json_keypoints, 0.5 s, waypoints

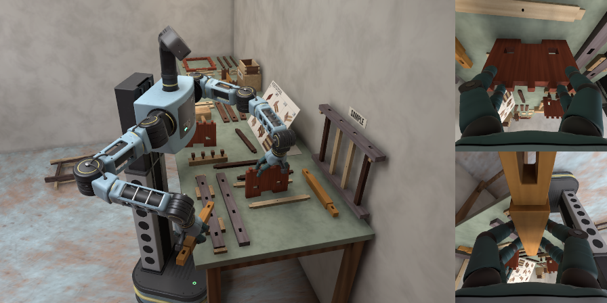R 280 -443 147, -1 44 -90, -100 2 2, 23, tips 18 -20 130, 19 19 130, -19 19 130, -19 -20 130. L 477 -2 153, -23 37 -90, -85 -52 0, 104, tips 19 60 131, 19 -60 131, -19 -53 134, -19 54 134. Base. Camera 596 -1245 1010, -20 82 -53, 97 24 0
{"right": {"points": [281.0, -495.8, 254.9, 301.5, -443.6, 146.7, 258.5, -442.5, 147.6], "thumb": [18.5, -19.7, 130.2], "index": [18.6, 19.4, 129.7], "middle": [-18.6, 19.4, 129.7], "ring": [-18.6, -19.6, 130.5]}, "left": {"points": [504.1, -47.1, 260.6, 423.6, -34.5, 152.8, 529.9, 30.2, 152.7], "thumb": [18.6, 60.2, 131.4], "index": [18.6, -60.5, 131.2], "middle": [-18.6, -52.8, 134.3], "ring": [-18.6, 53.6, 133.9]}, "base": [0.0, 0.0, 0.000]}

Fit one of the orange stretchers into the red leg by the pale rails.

{"right": {"points": [280.6, -495.9, 255.8, 293.9, -443.2, 147.8, 265.5, -442.5, 148.4], "thumb": [18.5, 5.1, 119.6], "index": [18.6, -22.1, 101.0], "middle": [-18.6, -22.2, 100.1], "ring": [-18.6, 21.8, 104.3]}, "left": {"points": [502.3, -45.4, 321.2, 422.6, -34.3, 212.5, 529.2, 30.8, 212.7], "thumb": [18.6, 60.3, 131.3], "index": [18.6, -61.0, 131.1], "middle": [-18.6, -60.4, 131.2], "ring": [-18.6, 59.6, 131.3]}}
